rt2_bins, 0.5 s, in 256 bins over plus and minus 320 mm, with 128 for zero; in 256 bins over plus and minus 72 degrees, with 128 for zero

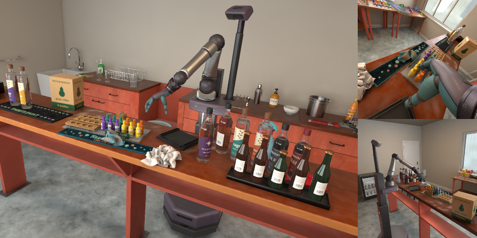R 562 -155 182, 23 5 -97, 39 -92 4, 96, tips 15 -11 123, 21 104 125, 4 105 126, -13 106 122, -28 104 102. Base. Camera 1819 448 674, -88 -32 -35, -37 92 9

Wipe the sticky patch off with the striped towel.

0 128 127 128 128 128 128 0 128 128 128 128 128 128 128 128 128 128 128 128 128 128 128 128 87 128
